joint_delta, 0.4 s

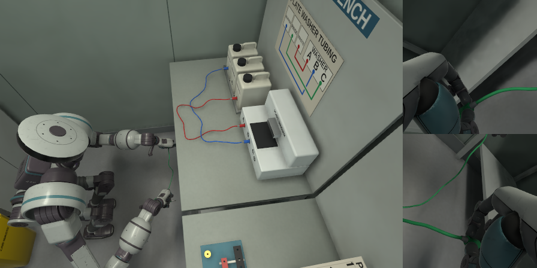R joints 52 40 -43 122 26 -56 -18, 590 -71 316, 28 -11 -95, 40 92 1, 0, tips 24 44 133, 32 71 136, 9 56 78. L joints 35 28 -7 126 -1 -78 15, 629 332 371, 2 31 -95, -100 0 -2, 0, tips 24 -43 133, 27 -72 136, 9 -56 78. Torso joints 102. Base. Camera 721 -618 1894, 10 55 -83, 98 -18 -1

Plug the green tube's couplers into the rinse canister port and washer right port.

R462442569585349337667500t504515493i498485491m500500500 L525517522547541426482500t502485493i503516491m500500500 B500500500
